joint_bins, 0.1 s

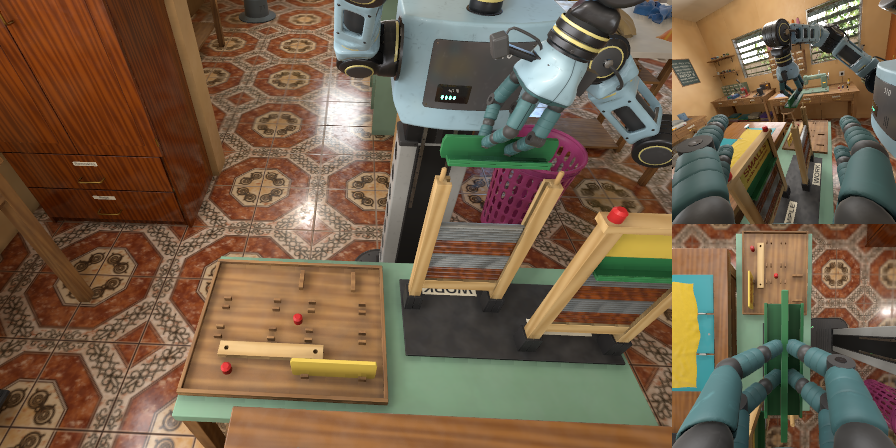R joints 138 6 -108 78 -50 107 62, 412 -38 1236, 1 -31 -95, -100 -2 0, 0, tips 18 -7 130, 19 9 130, -19 8 131, -19 -8 130. L joints 7 45 56 118 -45 96 -128, 315 324 1295, 35 -93 -7, -92 -33 -22, 112, tips 19 66 131, 19 -66 131, -19 -66 131, -19 66 131. Torso joints 731. Base. Camera 890 -250 1556, -69 -2 -73, -4 100 1

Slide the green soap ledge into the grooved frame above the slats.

127 126 129 128 130 127 130 0 128 128 128 128 128 128 128 128 128 128 128 128 128 128 128 128 128 128 128 255 128 128 128 128 128 128 128 128 128 128 128 128 128 128 128 128
